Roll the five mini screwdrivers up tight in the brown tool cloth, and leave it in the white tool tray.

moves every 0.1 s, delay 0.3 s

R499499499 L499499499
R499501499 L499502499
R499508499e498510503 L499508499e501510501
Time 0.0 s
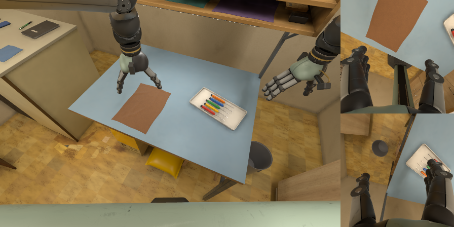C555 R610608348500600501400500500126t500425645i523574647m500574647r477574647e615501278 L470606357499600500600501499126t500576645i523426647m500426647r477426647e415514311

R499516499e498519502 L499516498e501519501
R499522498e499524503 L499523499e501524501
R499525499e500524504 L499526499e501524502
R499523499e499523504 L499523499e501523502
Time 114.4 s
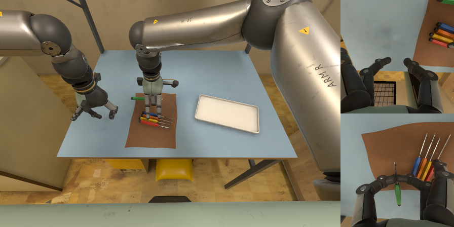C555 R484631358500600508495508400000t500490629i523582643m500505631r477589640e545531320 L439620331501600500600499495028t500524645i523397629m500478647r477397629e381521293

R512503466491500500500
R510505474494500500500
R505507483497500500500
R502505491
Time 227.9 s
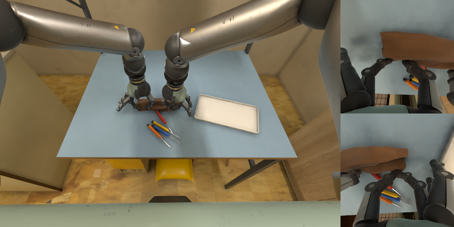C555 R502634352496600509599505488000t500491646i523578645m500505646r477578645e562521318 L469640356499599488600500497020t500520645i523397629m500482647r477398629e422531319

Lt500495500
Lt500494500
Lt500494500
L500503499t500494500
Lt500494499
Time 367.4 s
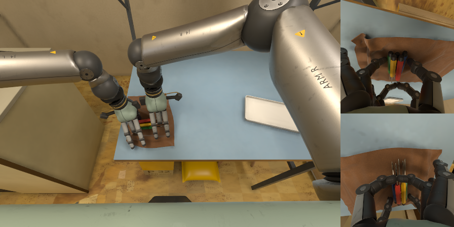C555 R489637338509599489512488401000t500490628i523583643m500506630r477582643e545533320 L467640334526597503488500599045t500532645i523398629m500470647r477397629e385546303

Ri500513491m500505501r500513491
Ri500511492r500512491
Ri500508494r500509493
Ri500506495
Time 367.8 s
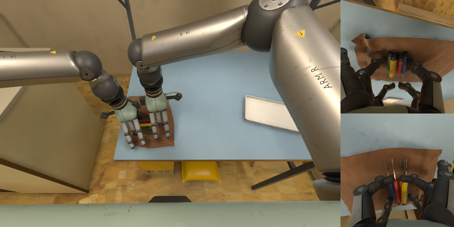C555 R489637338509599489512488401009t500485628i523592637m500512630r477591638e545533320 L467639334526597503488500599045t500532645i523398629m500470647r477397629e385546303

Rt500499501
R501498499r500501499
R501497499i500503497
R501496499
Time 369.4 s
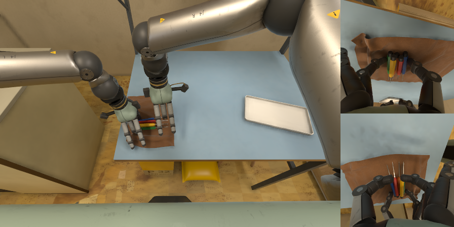C555 R494626339509599489512488401013t500484629i523601631m500514631r477602629e550524319 L467639334526597503488500599045t500532645i523398629m500469647r477397629e384546303

hold
hold
hold
Rm500501501
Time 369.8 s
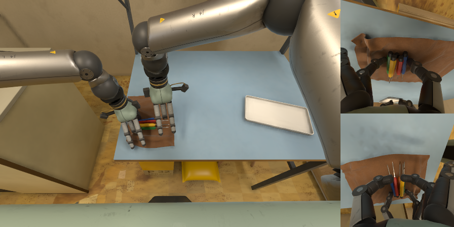C555 R494626339509599489512488401013t500484629i523601631m500514631r477602629e550524318 L467639334526597503488500599045t500532645i523398629m500469647r477397629e385546303

Rt500492508m500508508
Rt500475516m500527516
Rt500453517m500544516
Rt500451510m500550508
Rt500461502m500536501
Rt500477498m500520498
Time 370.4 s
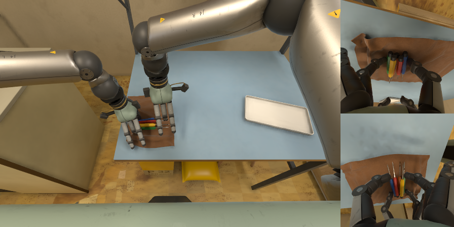C555 R494626339509599489512488401039t500472640i523601631m500529643r477602629e550524318 L467639334526597503488500599045t500532645i523398629m500469647r477397629e385546303

Rt500489497
hold
R500500499t500501499i500502498m500498500
R499501499500500501500t500504500m500494500
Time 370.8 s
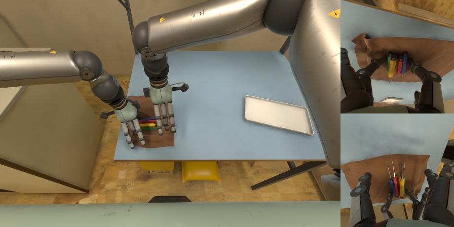C555 R494626339509599489512488401126t500427646i523601631m500572647r477602629e550524318 L467639334526597503488500599045t500532645i523398629m500469647r477397629e385546303

R498502498501500502500t500507500m500491500
R498503497502500503500t500510500m500490500
R498503497502501503500t500510499m500490499
R498503498502501503500t500509499m500490499
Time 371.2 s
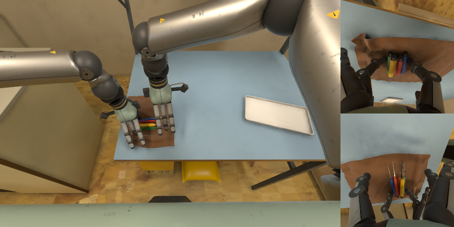C555 R494627339508599489512488401124t500428645i523600632m500569647r477602629e550524318 L467639334526597503488500599045t500532645i523398629m500469647r477397629e385546303

R498503497502500503500t500507499m500490499
R498503498502500503500t500506500m500489500
R498503498502500503500t500506500m500489500
R498503497502500503500t500507500m500488500
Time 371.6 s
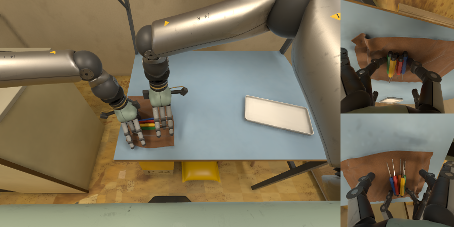C555 R492628338504600492511491401100t500439645i523600632m500557646r477602629e552525319 L467639334526597503488500599045t500532645i523398629m500469647r477397629e385546303

R498503497502500503500t500508500m500488500
R497503498501500503500t500509500m500495500
R497503498501500503500t500509500m500495500
R499503498502500503500t500509500m500496500
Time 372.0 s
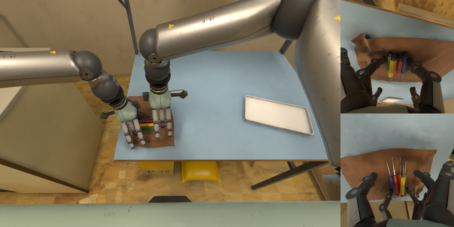C555 R491630338500600494512494401084t500444645i523600632m500546646r477602629e555526319 L467639334526597503488500599045t500532645i523398629m500469647r477397629e385546303

R500504498t500509500
R500504498501500502500t500509500
R500503499t500502500i500502498m500492500
R500503499t500511499i500499500m500480496r500495504
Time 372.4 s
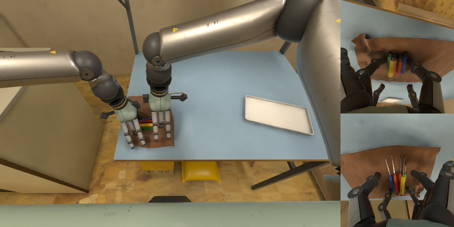C555 R489632337496600497512497401067t500453645i523600632m500538646r477602629e557528320 L467639334526597503488500599045t500532645i523398629m500469647r477397629e385546303

R501504499t500502500i500503497m500501500r500501500
R501504499t500502500
R501503499i500507494
R501503499i500504496
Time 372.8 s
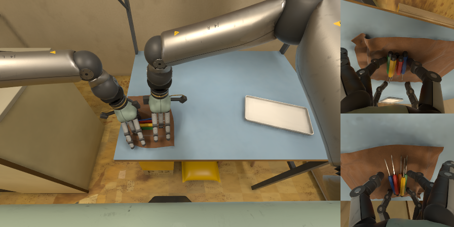C555 R489634337495600497512498401046t500462645i523598634m500526645r477600631e558529320 L467639334526597503488500599045t500532645i523398629m500469647r477397629e384546303

R501503499i500504496
Ri500501499
Ri500501499
hold
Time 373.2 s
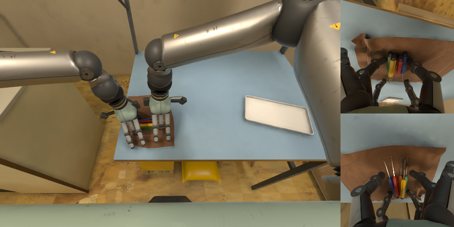C555 R489636337495600497512498401055t500463645i523601630m500536646r477602629e558531321 L467639334526597503488500599045t500532645i523398629m500469647r477397629e384546303

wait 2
R501501499
R501503499
R501504499
R501504499500500499500
R501504498
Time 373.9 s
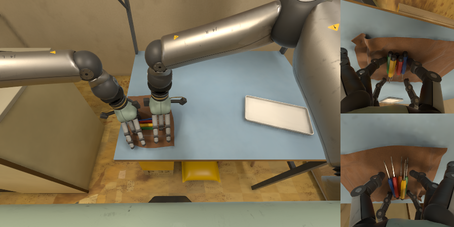C555 R489636337495600497512498401056t500462645i523602629m500536646r477602629e558531321 L467639334526597503488500599045t500532645i523398629m500469647r477397629e385546303

R501504498
hold
hold
Rt500501500
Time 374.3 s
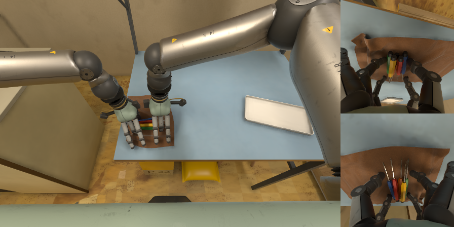C555 R489638337496600497512498401056t500462645i523602629m500536646r477602629e557532321 L467639334526597503488500599045t500532645i523398629m500469647r477397629e385546303

Rt500504500m500496500
Rt500507500m500493500
Rt500510500m500490500
Rt500502500m500497500r500500501
Rt500503499i500497503m500497499r500497503
Rt500502500i500501500m500498500r500500501
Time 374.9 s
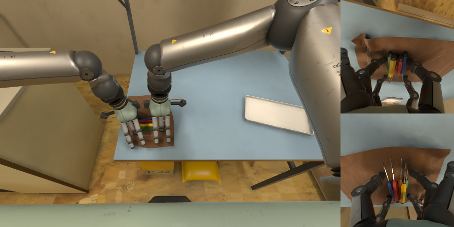C555 R489639337496600497512498401051t500465645i523602629m500533646r477602629e556533321 L467639334526597503488500599045t500532645i523398629m500469647r477397629e385546303

Rm500499500
Rt500502500i500499500m500498500r500500499
Rt500502500i500498502m500497500r500497502
Rt500502500i500498502r500496503
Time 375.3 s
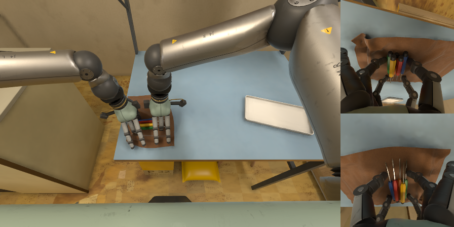C555 R489639337496600497512498401042t500469645i523602630m500528646r477602630e556533321 L467639334526597503488500599045t500532645i523398629m500469647r477397629e385546303

Rm500497500r500498502
Rt500503500m500497500r500498502
Rr500498502
Rt500503499i500499500m500497499r500497503
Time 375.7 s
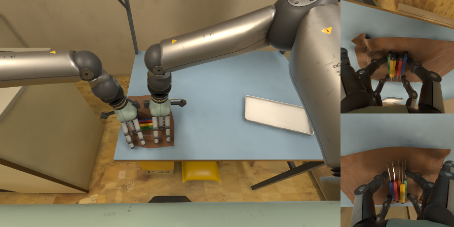C555 R489639337496600497512498401037t500471645i523599633m500526646r477599632e556533321 L467639334526597503488500599045t500532645i523398629m500469647r477397629e385546303

Rt500503499
Rt500501500i500504496m500501500r500506495
hold
hold
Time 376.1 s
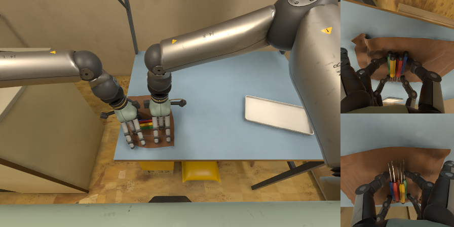C555 R489639337496600497512498401032t500474645i523598633m500523646r477597634e556533321 L467639334526597503488500599045t500532645i523398629m500469647r477397629e385546303

hold
hold
hold
hold
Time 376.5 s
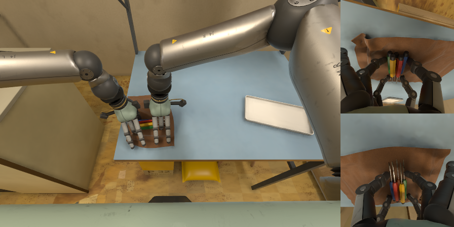C555 R489639337496600497512498401031t500475645i523602630m500524646r477602630e556533321 L467639334526597503488500599045t500532645i523398629m500469647r477397629e385546303

hold
Lt500499500m500502500
Li500501501r500501501
Li500502502r500502502
Lt500498500r500503502
Li500502502r500503502
Lt500499500i500498499r500499499
hold
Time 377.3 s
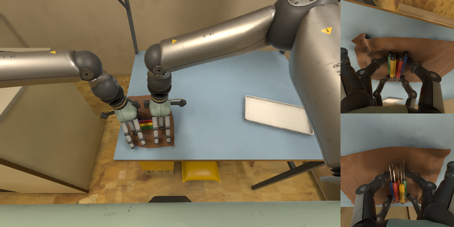C555 R489639337496600497512498401032t500475645i523602629m500524646r477603629e556533321 L467639334526597503488500599043t500531645i523398630m500471647r477398629e385546303

hold
Lr500499499
Rt500496500m500503500 Lt500503500m500498500
Li500498498
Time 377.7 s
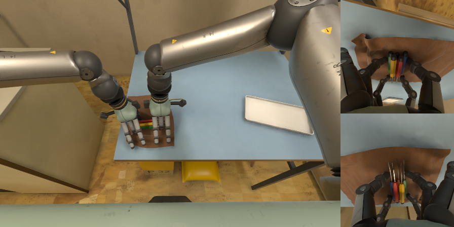C555 R489639337496600497512498401032t500475645i523602629m500524646r477603629e556533321 L467639334526597503488500599042t500530645i523398630m500471647r477398630e385546303

hold
hold
Lm500499500
hold
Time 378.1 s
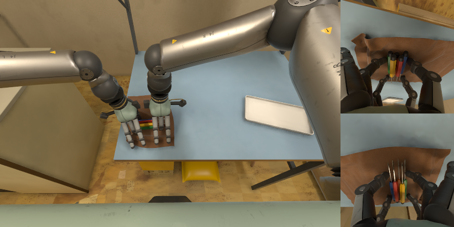C555 R489639337496600497512498401037t500472645i523602629m500526646r477603629e556533321 L467639334526597503488500599045t500532645i523399631m500469647r477398629e385546303

hold
hold
R501499500t500499500m500501500 L501499500t500501500
R500499501t500496500m500505500 L501499501t500504500m500496500
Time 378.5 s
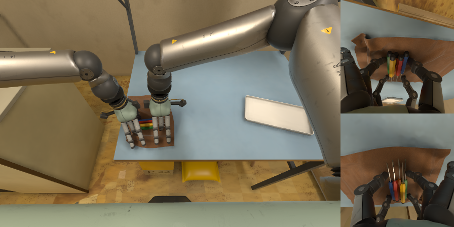C555 R489639337496600497512498401039t500471645i523602629m500527646r477603629e556533321 L467639334526597503488500599047t500533645i523399631m500469647r477398629e385546303

R500499501t500492500m500508500 L500499502t500508500m500493500
R501500502501501501500t500490500m500510500 L500499502t500509500m500491500
R501500502 L500499502
R501499502t500495500 L501499502
R500499501 L501499502
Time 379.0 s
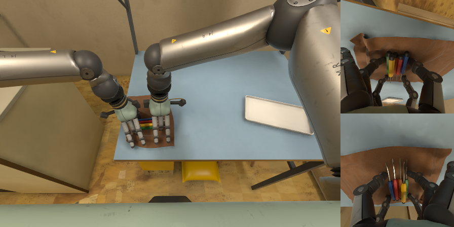C555 R489639338496600497512498401045t500468645i523602629m500531646r477603629e556533321 L467639335526597503488500599052t500536645i523399631m500466647r477398629e385546303

R500499501 L500499501
L500499500
L501499500
hold
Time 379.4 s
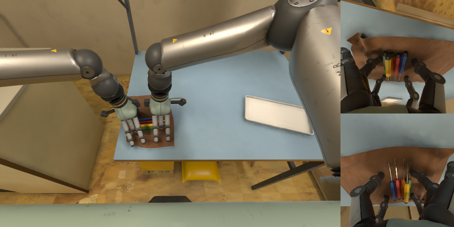C555 R489639339495600498511499401059t500461645i523602629m500538646r477603629e557533321 L466639336526597503488500599065t500542645i523399631m500459647r477398629e385546303

L501499499
hold
hold
R501494499 L501495499498500501500
R501489500 L502490499496500503500
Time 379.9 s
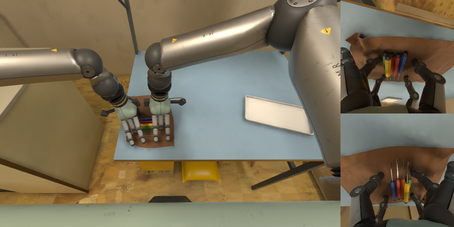C555 R489639339495600498511499401060t500461645i523602629m500538646r477603629e556533321 L466639337526597503488500599066t500542645i523399631m500459647r477398629e385546303

R503487501 L503489498495500503500
R506487502500500499500 L504491497496500503500
R510486507501499498500 L505494493
R514486511501499498500 L506497488
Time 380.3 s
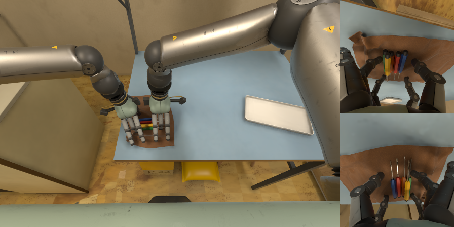C555 R489637339495600498511499401060t500461645i523602629m500538646r477603629e557532321 L466638337525597501488501599066t500542645i523399631m500459647r477398629e387545304

R516486512501500497500 L506499486
R515487512501500497500 L506499487
R510492507 L504499491
hold
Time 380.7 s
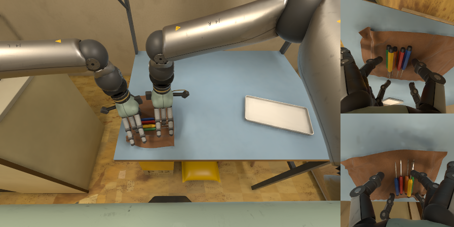C555 R492631342497600499512499401060t500461645i523602629m500538646r477603629e559528320 L468635334521598497488505599066t500542645i523399631m500459647r477398629e389543306

hold
hold
hold
hold
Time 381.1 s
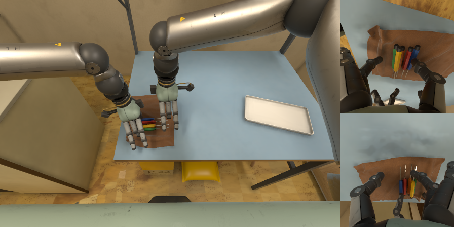C555 R497628346500600500512500401060t500461645i523602629m500538646r477603629e560525319 L469635330521598497488505599066t500542645i523399631m500459647r477398629e389544306

Rt500494502m500505502
Rt500486503m500517503
Rt500471502m500527502
Rt500471500m500529499
Rt500475497m500522497
Rt500487497
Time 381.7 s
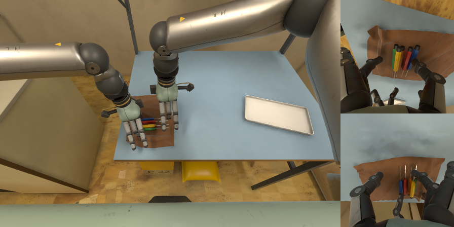C555 R497628346500600500512500401070t500456646i523602629m500543648r477603629e560525319 L469635330521598497488505599066t500542645i523399631m500459647r477398629e389544306

Rt500493498
hold
Rt500498499
L501501499
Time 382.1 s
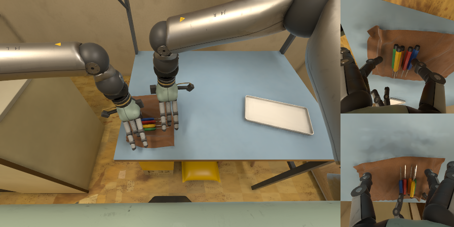C555 R497628346500600500512500401126t500427646i523602629m500572647r477603629e560525319 L469635330521598497488505599066t500542645i523399631m500459647r477398629e389544306

L501502499
L501502499
L501501499
L501502499
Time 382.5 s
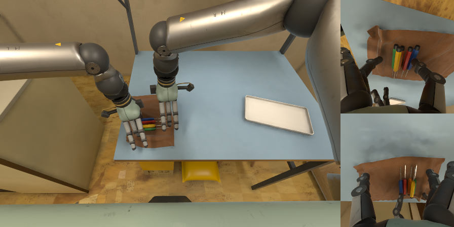C555 R497628346500600500512500401126t500425645i523602629m500574646r477603629e560525319 L469635330521598497488505599066t500542645i523399631m500459647r477398629e389544306

L501502499
L501502498
L501499499
hold
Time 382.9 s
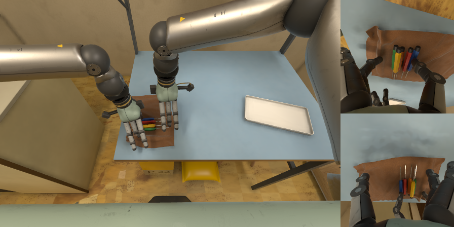C555 R497628346500600500512500401126t500424645i523602629m500574646r477603629e560525319 L470636330521598497488505599066t500542645i523399631m500459647r477398629e389545306

hold
hold
hold
hold
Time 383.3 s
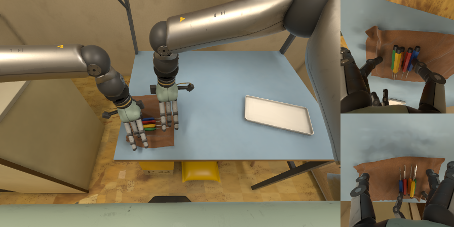C555 R497628346500600500512500401126t500424645i523602629m500574646r477603629e560525319 L470637331521598497488505599066t500543645i523399631m500459647r477398629e389545306

R499500499t500501500m500499500 L501500500
R497501500t500505500m500495500 L500500501
R495502500t500508500m500492500 L500499503
R495503499t500510500m500490500 L500499505
R496503499t500511500m500489500 L500500505
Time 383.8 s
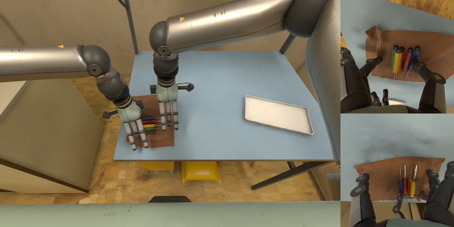C555 R496628346500600500512500401126t500424645i523602629m500574646r477603629e559525319 L470637331521598497488505599066t500543645i523399631m500459647r477398629e389545306

R497502500t500509500m500489500 L500500505
R496502500t500508500m500489500 L500499505
R496502499t500506500m500489500 L500499506
R496502499t500506500m500488500 L500499506
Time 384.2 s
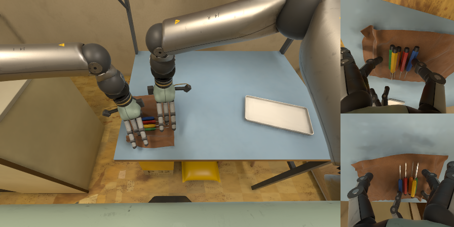C555 R494629346500600500512500401110t500435645i523602629m500563647r477603629e557527320 L469637333521598497488505599066t500543645i523399631m500459647r477398629e390545307

R496501500t500506499m500488496 L500499505
R496501500t500507499m500488492 L501497503
R496502500t500508500m500489488 L501496501
R496502500t500509499m500490487 L501494500
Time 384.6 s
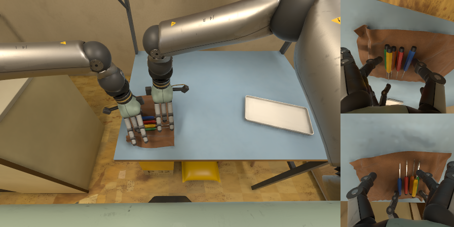C555 R492631347500600500512500401089t500443646i523602629m500550647r477603629e555528320 L469637336521598497488505599066t500543645i523399631m500459647r477398629e390545307

R496502499t500509496m500490491 L501493499
R498501499t500510492m500490495 L501495499
Rt500509490m500490499
Rt500510487m500490499
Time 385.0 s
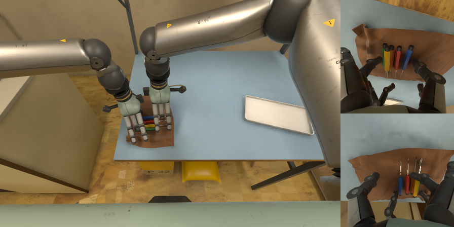C555 R490632347500600500512500401066t500450645i523602629m500534635r477603629e553529320 L469636337521598497488506599066t500543645i523399631m500459647r477398629e390544307

R501499499t500510490m500489500 L501499499
Rt500509494m500495500
Rt500508497m500495500
Rt500506500
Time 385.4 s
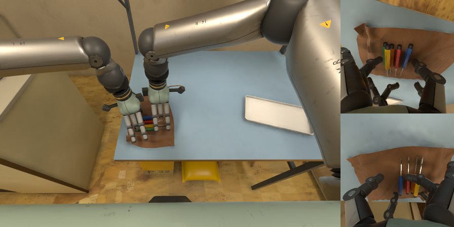C555 R489632347500600500512500401042t500463636i523602629m500523631r477603629e552529320 L469635337521598497488505599066t500543645i523399631m500459647r477398629e390544307

Rt500506500
Rt500506500
Rt500506500
Rt500505500
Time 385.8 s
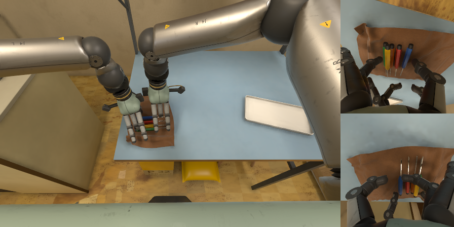C555 R489632347500600500512500401026t500472628i523602629m500516631r477603629e552529320 L469634337521598497488505599066t500543645i523399631m500459647r477398629e390543307

Rt500505500
Rt500505500
Rt500501499i500500501m500497499r500499501
Rt500503498i500497503m500493497r500497503
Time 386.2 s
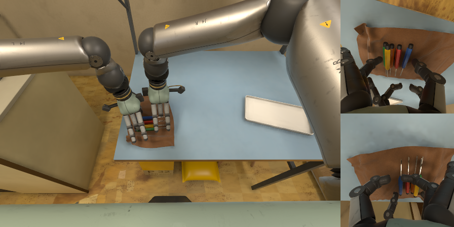C555 R489632347500600500512500401020t500478629i523602629m500515630r477603629e552529320 L469634337521598497488505599066t500543645i523399631m500459647r477398629e390543307

Rt500502500i500501500m500501500r500499500
Rm500502501
Ri500501499r500502498
Rm500502501
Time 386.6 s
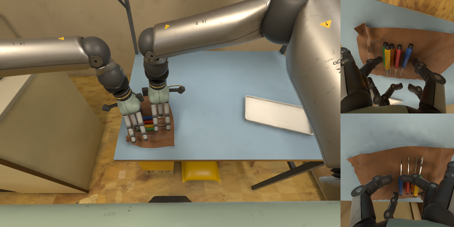C555 R489632347500600500512500401015t500481629i523602629m500514630r477603629e552529320 L469634337521598497488505599066t500543645i523399631m500459647r477398629e390543307

Ri500501499
Ri500503498
hold
Ri500502498
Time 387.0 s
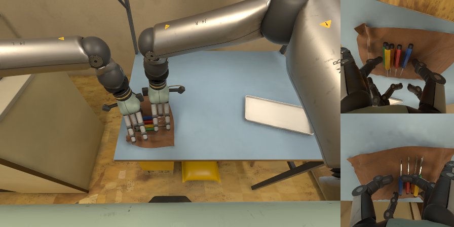C555 R489632347500600500512500401013t500483629i523601630m500514630r477602629e552529320 L469634337521598497488505599066t500543645i523399631m500459647r477398629e390543307

hold
R500500499500501500500 L500499499
R498503496499502499500 L497499497502500499500
R496507493499503499500 L493499495503500498500
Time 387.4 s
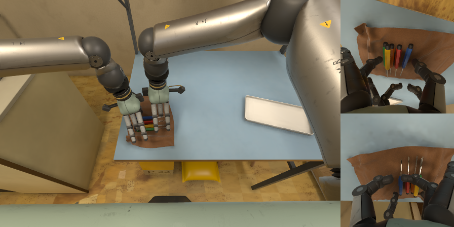C555 R489632347500600500512500401014t500483629i523603629m500515631r477603629e552529320 L469634337521598497488505599066t500543645i523399631m500459647r477398629e390543307

R494509492498503500500 L491498494504500497500
R495509493498503500500 L492498495504500497500
R498509496 L495499496
R500508498
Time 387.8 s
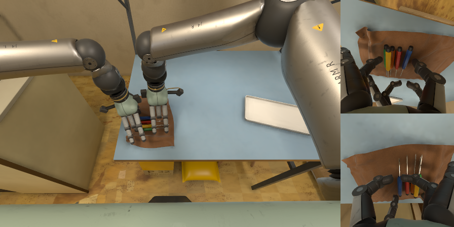C555 R488634345501600498509498400014t500483629i523603629m500515631r477603629e550530320 L467634336523597500488503599066t500543645i523399631m500459647r477398629e387544305

R501505499
hold
hold
hold
